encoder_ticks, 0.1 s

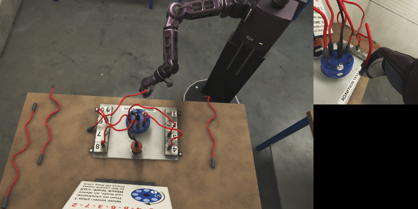R joints 85 55 -110 87 35 -59 120, 607 -353 1001, 33 8 -94, 56 -82 12, 10, tips 12 26 106, 18 48 107, 2 49 107, -8 33 55, -18 33 50. Torso joints 774. Base. Camera 1123 -90 2069, -42 -16 -90, -50 86 8
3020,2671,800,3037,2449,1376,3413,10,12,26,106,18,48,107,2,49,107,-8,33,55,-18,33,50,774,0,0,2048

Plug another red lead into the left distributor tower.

3012,2567,827,2939,2495,1281,3461,0,11,47,99,17,39,104,4,37,101,-8,34,55,-17,33,50,774,0,0,2048
